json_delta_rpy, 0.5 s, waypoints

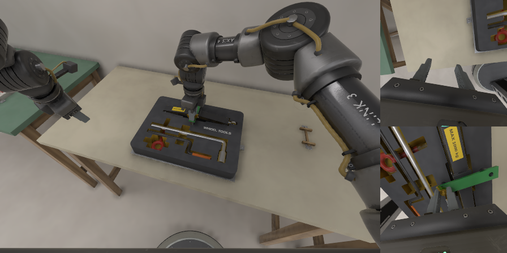R 589 -11 106, 0 0 -100, 92 -40 0, 16. L 497 361 220, 37 6 -93, -61 -74 -29, 58. Base. Head 0 50. Camera 127 0 596, 64 0 -77, 0 -100 0

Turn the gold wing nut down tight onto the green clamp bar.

{"right": {"position": {"x": 0.1, "y": 0.3, "z": -0.2}, "rotation": {"roll": 0.2, "pitch": 0.0, "yaw": -50.2}, "grip": 0.00}, "left": {"position": {"x": -0.2, "y": 0.1, "z": 0.1}}, "base": {"forward": -0.2, "left": 0.0, "turn_left": 0.0}}
